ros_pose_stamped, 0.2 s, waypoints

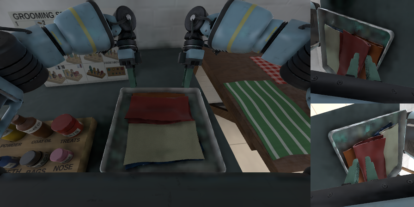R 529 -124 89, -57 10 -82, -82 1 57, 17. L 530 88 88, -56 -10 -82, 82 1 -57, 17. Base. Head 0 54. Camera 220 0 387, 58 0 -81, 0 -100 0
right_pose: {position: {x: 0.5294, y: -0.1243, z: 0.0885}, orientation: {x: 0.661, y: -0.687, z: -0.245, w: 0.177}}
right_gripper: {position: 0.0166}
left_pose: {position: {x: 0.5303, y: 0.0883, z: 0.0885}, orientation: {x: -0.660, y: -0.689, z: 0.242, w: 0.177}}
left_gripper: {position: 0.0168}
base: {forward: 0.0000, left: 0.0000, turn_left: 0.000}
head: {pan: 0.000, tilt: 0.950}

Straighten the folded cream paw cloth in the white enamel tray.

right_pose: {position: {x: 0.5294, y: -0.1243, z: 0.0985}, orientation: {x: 0.666, y: -0.691, z: -0.231, w: 0.162}}
left_pose: {position: {x: 0.5303, y: 0.0883, z: 0.0985}, orientation: {x: -0.666, y: -0.693, z: 0.224, w: 0.159}}
base: {forward: 0.0000, left: 0.0001, turn_left: 0.000}
head: {pan: -0.009, tilt: 0.947}
